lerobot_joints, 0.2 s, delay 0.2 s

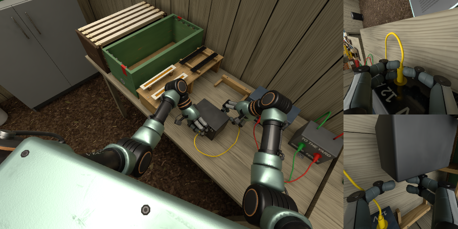R joints 24 -9 78 20 -89 -61, 590 -64 71, 18 47 -86, 37 78 51, 19, tips 0 -19 129, 12 16 130, -12 18 130. L joints 23 -8 68 36 -106 -107, 473 22 44, -29 -64 -71, 33 63 -70, 5, tips 0 12 127, 12 -9 130, -12 -11 131. Torso joints 745. Base. Camera 121 24 712, 50 20 -84, 36 -93 0
{"right_j1.pos": 24.4, "right_j2.pos": -8.8, "right_j3.pos": 77.6, "right_j4.pos": 19.6, "right_j5.pos": -89.1, "right_j6.pos": -60.7, "right_grip.pos": 15, "right_thumb_x.pos": 0.0, "right_thumb_y.pos": -19.2, "right_thumb_z.pos": 129.5, "right_index_x.pos": 11.5, "right_index_y.pos": 16.5, "right_index_z.pos": 129.9, "right_middle_x.pos": -11.5, "right_middle_y.pos": 17.9, "right_middle_z.pos": 130.3, "left_j1.pos": 23.1, "left_j2.pos": -8.0, "left_j3.pos": 68.2, "left_j4.pos": 35.6, "left_j5.pos": -105.9, "left_j6.pos": -106.7, "left_grip.pos": 4, "left_thumb_x.pos": 0.0, "left_thumb_y.pos": 11.6, "left_thumb_z.pos": 127.1, "left_index_x.pos": 11.5, "left_index_y.pos": -8.7, "left_index_z.pos": 130.4, "left_middle_x.pos": -11.5, "left_middle_y.pos": -11.4, "left_middle_z.pos": 130.8, "t1.pos": 744.7, "forward.pos": 0.0, "left.pos": 0.0, "turn_left.pos": 0.0}

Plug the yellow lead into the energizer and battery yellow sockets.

{"right_j1.pos": 24.5, "right_j2.pos": -9.0, "right_j3.pos": 77.1, "right_j4.pos": 19.6, "right_j5.pos": -89.3, "right_j6.pos": -61.9, "right_grip.pos": 16, "right_thumb_x.pos": 0.0, "right_thumb_y.pos": -19.0, "right_thumb_z.pos": 129.9, "right_index_x.pos": 11.5, "right_index_y.pos": 19.0, "right_index_z.pos": 130.6, "right_middle_x.pos": -11.5, "right_middle_y.pos": 18.2, "right_middle_z.pos": 130.4, "left_j1.pos": 22.4, "left_j2.pos": -8.1, "left_j3.pos": 69.4, "left_j4.pos": 35.6, "left_j5.pos": -106.1, "left_j6.pos": -106.7, "left_grip.pos": 0, "left_thumb_x.pos": 0.0, "left_thumb_y.pos": -9.5, "left_thumb_z.pos": 111.3, "left_index_x.pos": 11.5, "left_index_y.pos": 10.8, "left_index_z.pos": 116.8, "left_middle_x.pos": -11.5, "left_middle_y.pos": 10.9, "left_middle_z.pos": 115.6, "t1.pos": 744.6, "forward.pos": -0.2, "left.pos": 0.1, "turn_left.pos": 0.0}
